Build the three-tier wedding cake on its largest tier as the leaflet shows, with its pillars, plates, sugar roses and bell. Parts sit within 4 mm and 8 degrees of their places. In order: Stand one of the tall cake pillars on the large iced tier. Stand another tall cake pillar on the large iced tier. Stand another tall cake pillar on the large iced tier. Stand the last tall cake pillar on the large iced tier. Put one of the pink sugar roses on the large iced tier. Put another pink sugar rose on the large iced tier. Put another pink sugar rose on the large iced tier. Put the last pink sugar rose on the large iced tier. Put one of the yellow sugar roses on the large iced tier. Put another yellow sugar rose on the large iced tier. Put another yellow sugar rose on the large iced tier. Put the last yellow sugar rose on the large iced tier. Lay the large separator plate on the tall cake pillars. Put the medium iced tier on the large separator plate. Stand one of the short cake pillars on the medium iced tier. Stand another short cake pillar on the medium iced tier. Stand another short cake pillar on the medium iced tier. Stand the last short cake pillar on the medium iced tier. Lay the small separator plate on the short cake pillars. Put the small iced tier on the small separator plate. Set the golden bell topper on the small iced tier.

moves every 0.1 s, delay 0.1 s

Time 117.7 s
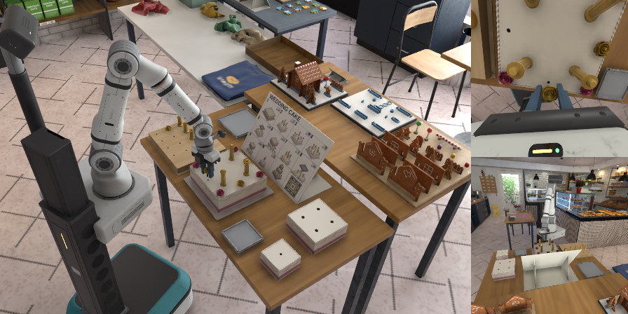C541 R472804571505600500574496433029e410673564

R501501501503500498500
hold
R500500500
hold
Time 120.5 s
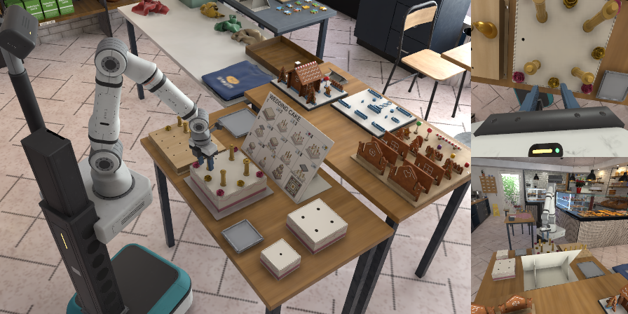C541 R470794576507600506574499433044e402670563

R478480543
R476490547
R474496548500500502500
R474501548
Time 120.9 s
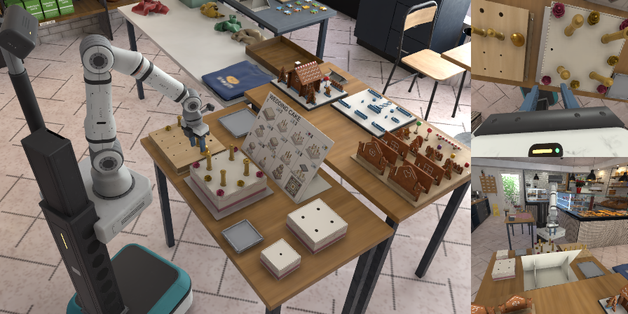C541 R460786594506600504574498433044e390669565

R475505548500500502500
R475508548
R475509549500499501500
R474510549500499501500
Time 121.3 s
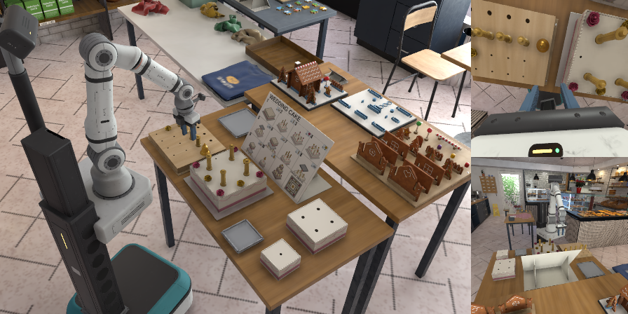C541 R450788613504600502574498433044e390669568

R474512548500500502500
R475513547
R475513548
R475514548500500502500
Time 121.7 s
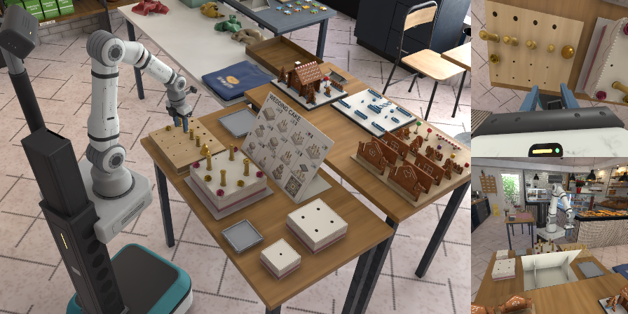C541 R440792633503600501574499433044e394670578

R475515547
R475517547500500502500
R475518546
R476521546500500501500
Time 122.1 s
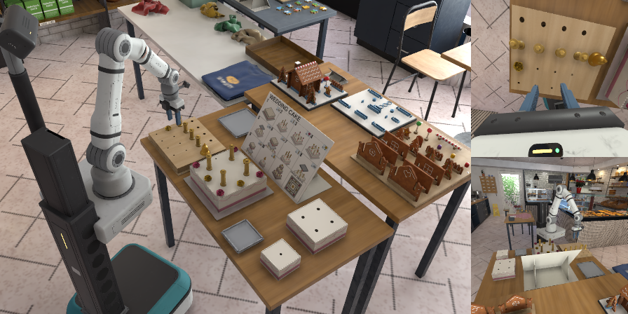C541 R429798653501600500574499433044e397674591

R477524544
R480528538
R484531530501499501500
R490530518
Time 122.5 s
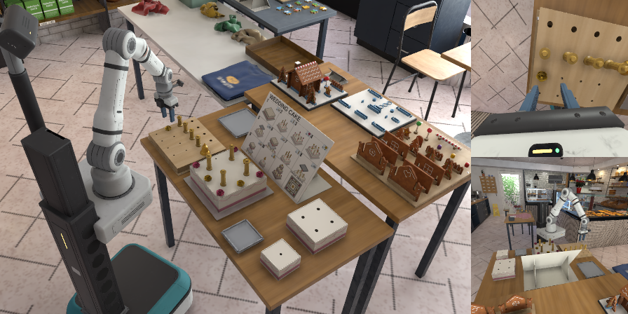C541 R421808669501600500574499433044e398681607

R496527507
R499517501
R500508499
R500502500
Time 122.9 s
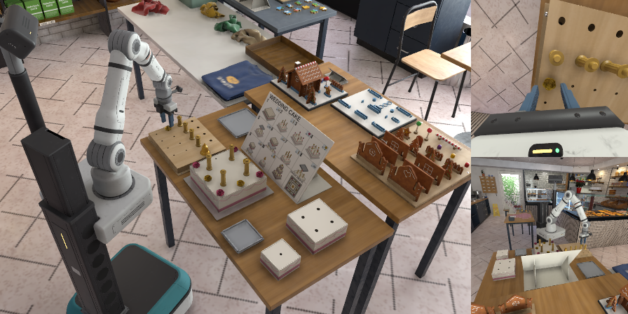C541 R419818672500600500575500433044e399687616

hold
hold
R500503500
R500507499
R500513499
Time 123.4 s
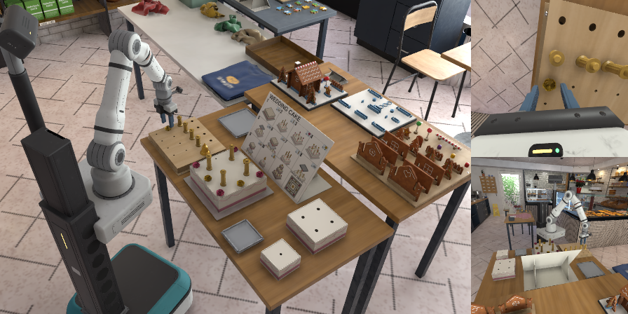C541 R419819672500600500575500433044e399687617

R500516499
R500514500
R500510500
hold
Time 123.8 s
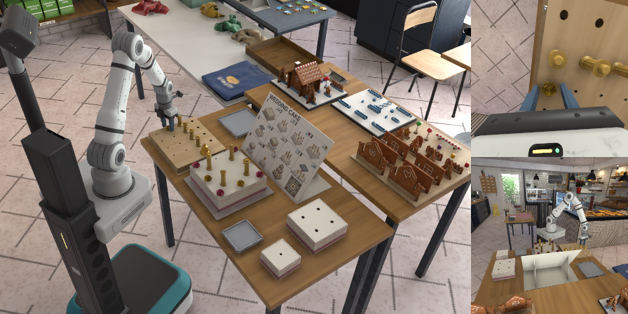C541 R419825672500600500575500433044e401690620

hold
hold
R500500499500500500493
hold
R500500500
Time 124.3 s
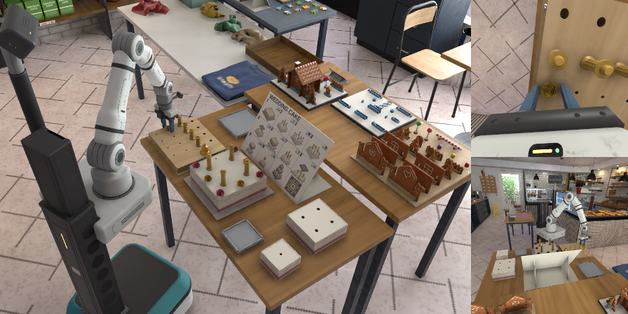C541 R419825672500600500575500433044e401691621

R500499500500500500493
hold
R500500500500500500493
hold
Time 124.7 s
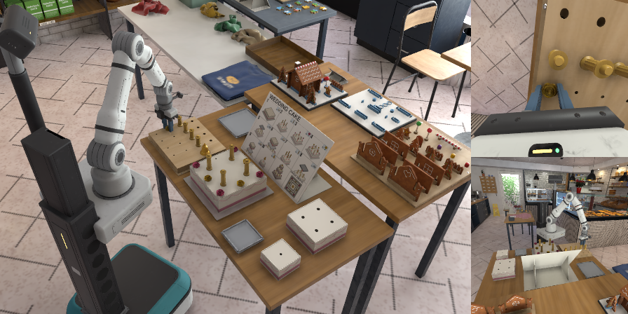C541 R419825672500600500575500433030e401691621

R500500500500500500493
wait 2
R500493500
R500485500
R500476500
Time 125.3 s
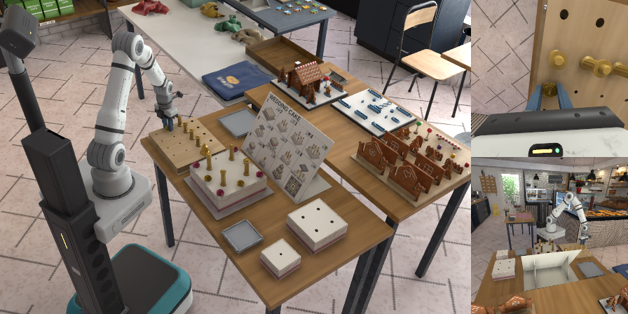C541 R419824672500600500575500433029e401690620

R500472499
R505475494
R511480487
R521482476
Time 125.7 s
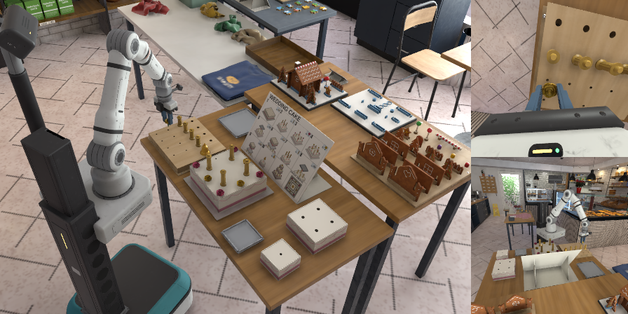C541 R420813671500600500575500433029e399685614

R529481466
R534481460
R536482459
R536483459
